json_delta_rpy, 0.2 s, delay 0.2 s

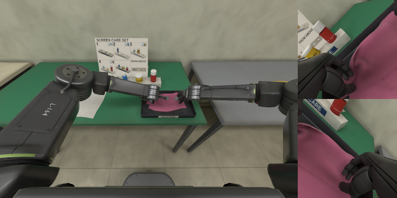R 559 -206 25, 1 0 -100, 100 0 1, 13, tips 13 27 104, 20 54 105, 5 51 105, -8 34 55, -18 33 50. L 562 -28 25, 0 0 -100, -100 0 0, 14, tips 13 -26 105, 20 -52 106, 5 -53 105, -8 -34 55, -18 -33 50. Base. Head 0 49. Camera 133 -1 535, 66 0 -75, 0 -100 0

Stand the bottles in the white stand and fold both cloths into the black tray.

{"right": {"grip": 0.17, "index": {"index_x": -0.2, "index_y": -0.9, "index_z": -0.2}, "little": {"little_x": -0.1, "little_y": 0.1, "little_z": -1.0}}}
